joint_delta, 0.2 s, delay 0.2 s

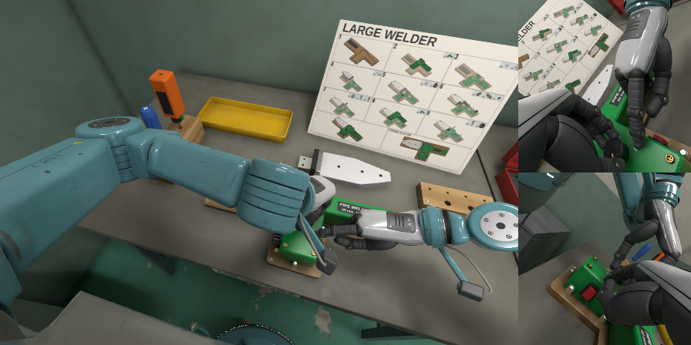R joints 73 60 -90 117 119 -31 -65, 386 -101 806, 0 37 -93, 1 93 37, 0, tips 33 78 94, 29 112 121, 5 40 64. L joints 75 19 -82 130 32 -96 73, 394 -17 852, 0 0 -100, -90 44 0, 21, tips 15 -24 124, 25 -59 125, 7 -59 125. Torso joints 219. Base. Head 16 53. Camera 176 20 1264, 57 17 -80, 28 -96 0

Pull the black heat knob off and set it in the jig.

R509494484498473504524500t500500500i498490503m500500500 L521497515506528489503484t505458482i495522490m498521489 B500500500 E500500
